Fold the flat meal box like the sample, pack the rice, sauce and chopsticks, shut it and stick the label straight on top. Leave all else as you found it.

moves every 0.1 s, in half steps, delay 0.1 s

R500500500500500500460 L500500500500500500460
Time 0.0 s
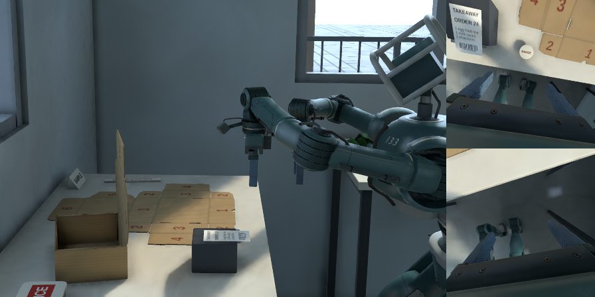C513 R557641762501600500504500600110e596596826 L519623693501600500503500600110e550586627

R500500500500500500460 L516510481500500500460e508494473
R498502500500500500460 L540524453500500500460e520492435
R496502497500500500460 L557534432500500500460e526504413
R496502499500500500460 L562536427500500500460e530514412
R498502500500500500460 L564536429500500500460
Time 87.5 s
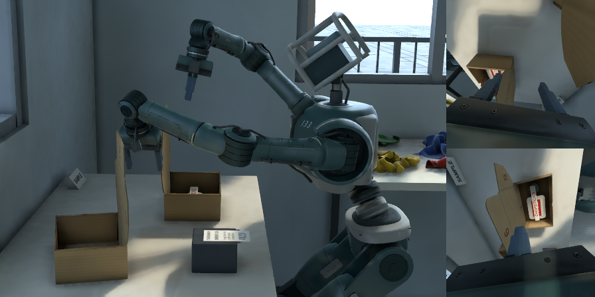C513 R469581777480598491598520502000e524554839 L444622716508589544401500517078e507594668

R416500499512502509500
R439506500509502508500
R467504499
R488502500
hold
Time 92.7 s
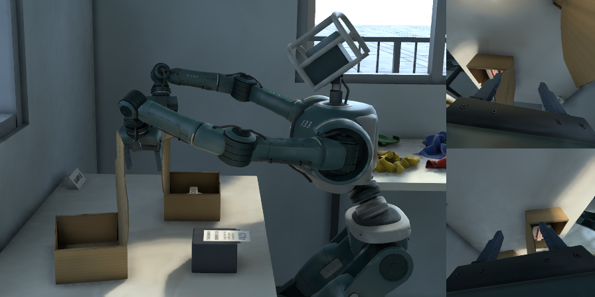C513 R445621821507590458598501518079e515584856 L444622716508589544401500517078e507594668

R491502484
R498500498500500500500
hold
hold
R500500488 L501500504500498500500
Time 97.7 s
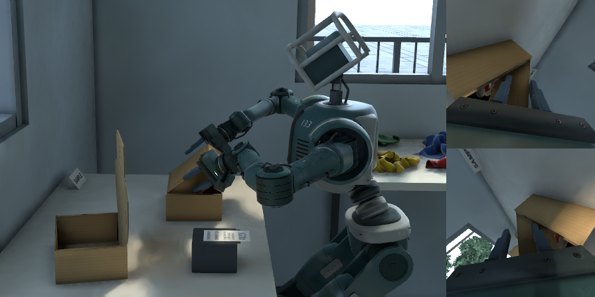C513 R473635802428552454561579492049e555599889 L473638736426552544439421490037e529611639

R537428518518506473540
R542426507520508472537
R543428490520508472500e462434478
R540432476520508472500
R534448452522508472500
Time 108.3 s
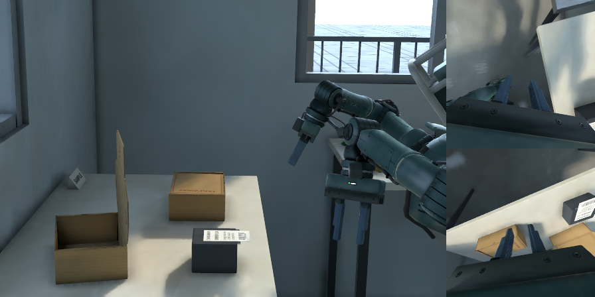C513 R548618717458591500486493401031e621591769 L563622575488597477411500546037e593581519

B491519500
B492517500
B494514500
B495512500
B496509500
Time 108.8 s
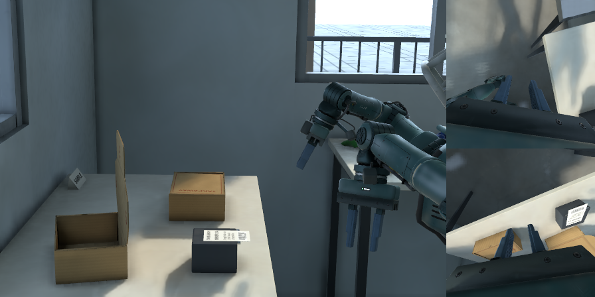C513 R552618708458591500486493401031e625591760 L567622566488597477411500546037e598581509

B497506500
B498504500
hold
hold
hold
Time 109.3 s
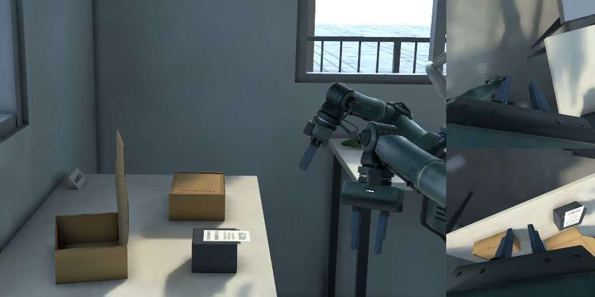C513 R553618706458591500486493401031e627591756 L568622563488597477411500546037e599581506

hold
hold
R482502459484518509500
R463504421466536517500
R457506403459542520500
R457506403459544520500
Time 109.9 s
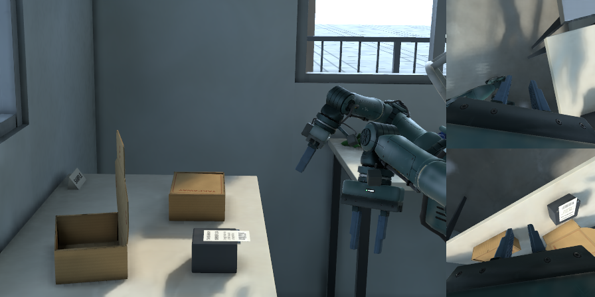C513 R549618698452587495474481405031e624589755 L568622563488597477411500546037e599581506

R455506403459544522500e445452468
R455506403459544522500e437450458
R456508405459544522500e427454450
R455514403457544522500e415462437
R454524405457542522500e406474423
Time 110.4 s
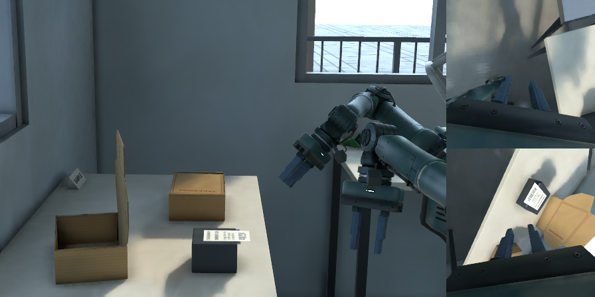C513 R537620673433573490448444436031e608577746 L568622563488596477411500546037e599581506

R456532415459540520500e403504425
R469534443468532516500e420532445
R482536470479522512500e440572475
R489534485483516511500e452614494
R489534492484516509500e462632496
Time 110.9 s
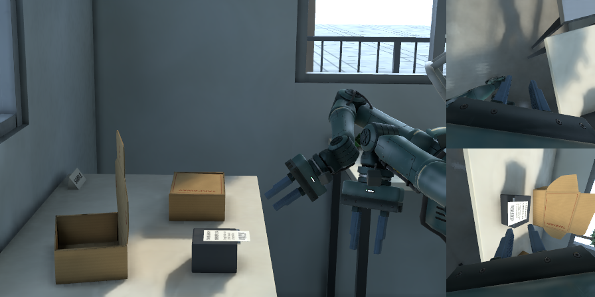C513 R528628655419559494444421474031e586581731 L568622563488597477411500546037e599581506

R489532494484516507500e473628490
R489540494484518509500e483630484
R490548498481520510500e496636479
R494542501486516507500e506610483
R498522502493508503500e506556491
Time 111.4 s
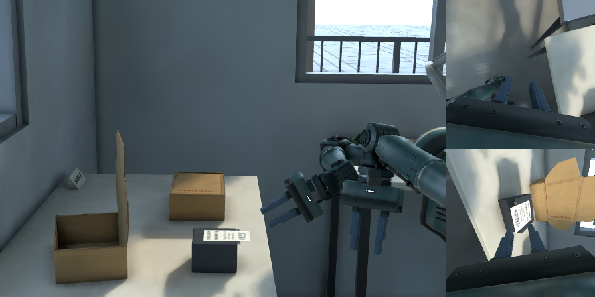C513 R525638653414551499449414496031e579615728 L568622563488597477411500546037e599581506

R500506500498502502500
hold
hold
R492522498
R480540498
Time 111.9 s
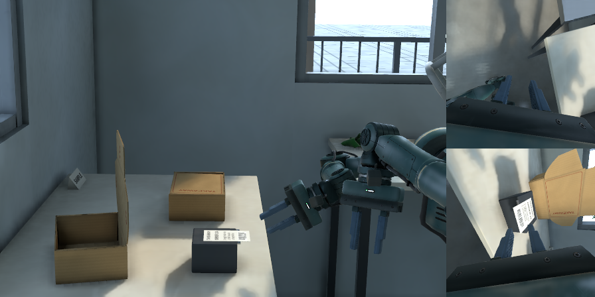C513 R525641653413550501450413501031e580623727 L568622563488597477411500546037e599581506

R464538499500498498500e502508498
R453522500500498500500e496492497
R455508501e495490497
R467502499500500500470
R486488499
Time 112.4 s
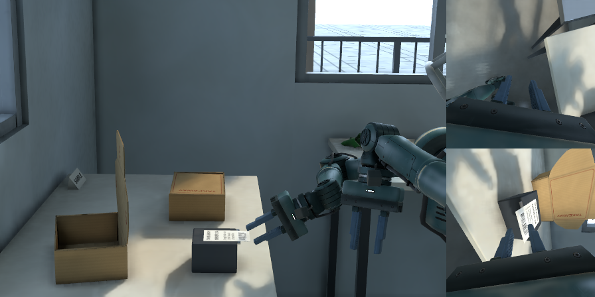C513 R516648653413550500450413500031e580624726 L568622563488597477411500546037e599581506

R500482500
R504486501
hold
hold
hold
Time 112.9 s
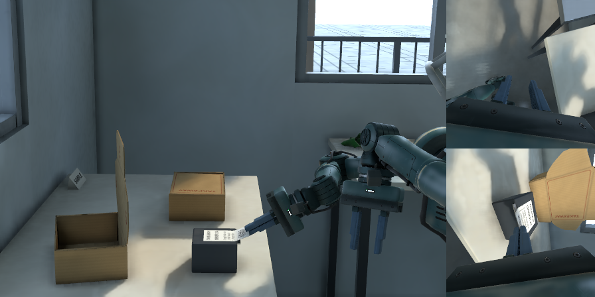C513 R514645653413550500450413500001e579623726 L568622563488597477411500546037e599581506

hold
R502460500500488498500
R505418507500478498500e515448536
R519400524500472500500
R535414548500472500500
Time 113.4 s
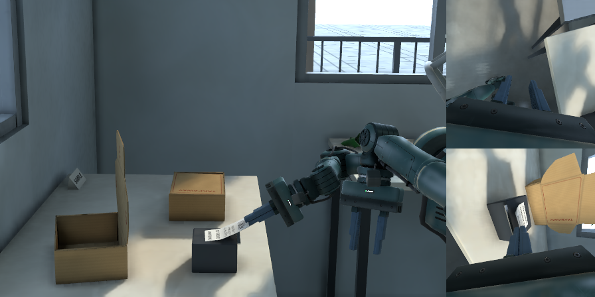C513 R514637654413550493450413496000e581618730 L568622563488597477411500546037e599581506

R547440567500472498500
R557462579500472498500
R562478586500472500500
R564486587500472500500
R563488589500472500500
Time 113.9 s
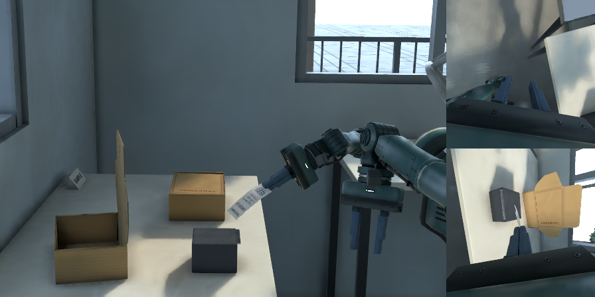C513 R527622671418550471453414483000e608608752 L568622563488597477411500546037e599581506

R563490589500472500500
R562492586500474500500
R562492584502474498500e629480498
R562492586502472498500e612496491
R560492584500472500500
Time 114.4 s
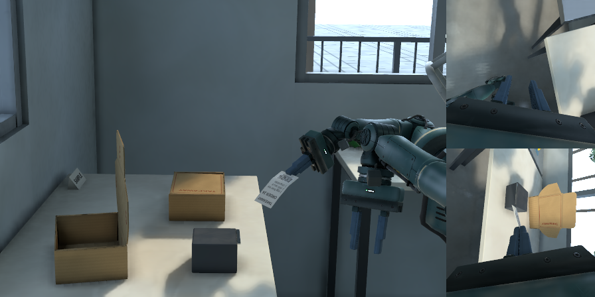C513 R544619694428550453458414472000e648601758 L568622563488597477411500546037e599581506

R542494554498480502500
hold
R502502498
hold
hold
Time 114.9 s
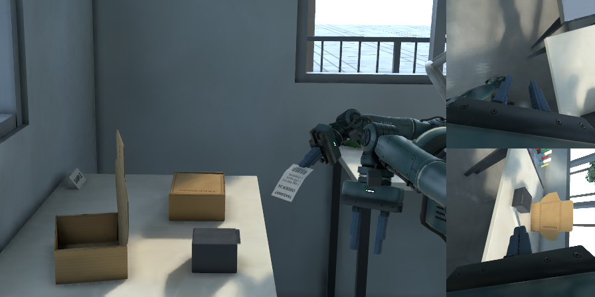C513 R553617706434549443463413468000e661602756 L568622563488597477411500546037e599580506

B501499500
B502496500
B503493500
B505490500
B506487500
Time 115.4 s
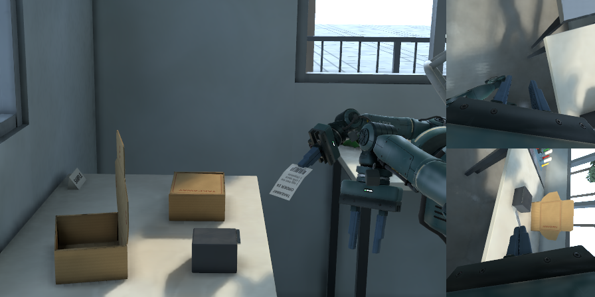C513 R552618707435550443463413468000e660602757 L567622565488597477411500546037e599580508

B508484499
B509482499
B511480499
B512477500
B513474500
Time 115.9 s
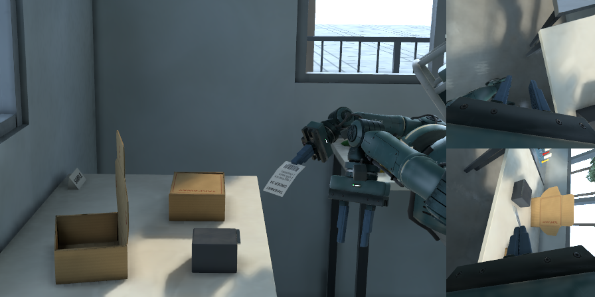C513 R548618716434550443462413468000e656602766 L563622574488597477411500546037e594580516

B514472500
B514470499
B516468499
R500500502 B517466499
B518465499
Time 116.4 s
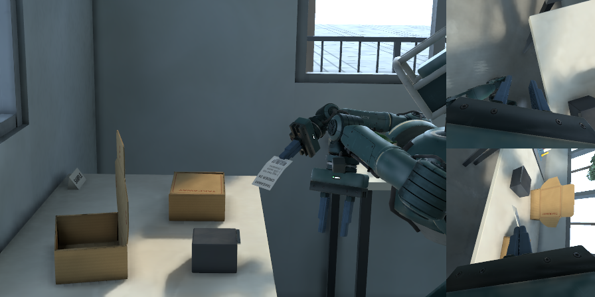C513 R540618731434550443462413468000e648602781 L555622589488597477411500546037e586580532

B518463499
B518463499
B519461499
B520460499
B520460499
